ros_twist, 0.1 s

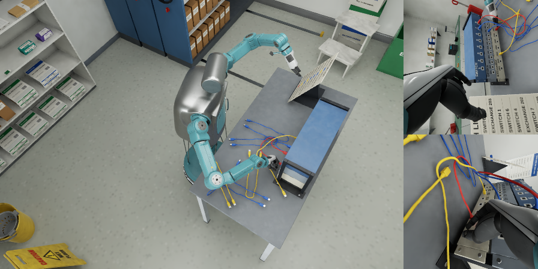R 541 -207 855, 54 -17 -83, 30 95 0, 0, tips 15 36 124, 16 57 126, 6 44 74. L 539 326 1181, 50 27 -82, -48 88 0, 46, tips 15 -5 124, 15 -88 126, 6 -44 74. Base. Camera 455 -1017 2526, -22 47 -85, 95 30 -9

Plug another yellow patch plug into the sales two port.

right_twist: {linear: {x: 0.012, y: -0.003, z: -0.059}, angular: {x: 0.00, y: 0.00, z: 0.00}}
right_gripper: {position: 0.000}
right_thumb: {thumb_x: 0.000, thumb_y: 0.000, thumb_z: 0.000}
right_index: {index_x: 0.000, index_y: 0.000, index_z: 0.000}
right_middle: {middle_x: 0.000, middle_y: 0.000, middle_z: 0.000}
left_twist: {linear: {x: 0.000, y: 0.000, z: 0.000}, angular: {x: 0.00, y: 0.00, z: 0.00}}
left_gripper: {position: 0.046}
left_thumb: {thumb_x: 0.000, thumb_y: 0.000, thumb_z: 0.000}
left_index: {index_x: 0.000, index_y: 0.000, index_z: 0.000}
left_middle: {middle_x: 0.000, middle_y: 0.000, middle_z: 0.000}
cmd_vel: {linear: {x: 0.000, y: 0.000}, angular: {z: 0.00}}
